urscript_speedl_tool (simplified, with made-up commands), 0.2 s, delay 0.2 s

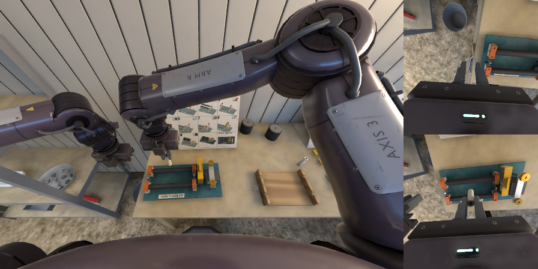R -129 436 260, 0 100 0, 100 0 4, 14. L -299 491 248, 1 100 0, 100 -1 5, 20. Base. Head 0 50. Camera 627, 0 77 64, 100 0 0

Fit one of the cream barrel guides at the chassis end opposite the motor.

right: speedl(in_tool([0.000, 0.000, 0.000, 0.00, 0.00, 0.00]), a=5)
right: rq_move(254)
left: speedl(in_tool([0.000, 0.000, 0.000, 0.00, 0.00, 0.00]), a=5)
left: rq_move(209)
set_base([-0.051, 0.173, 0.00])
set_head([0.00, 0.00])
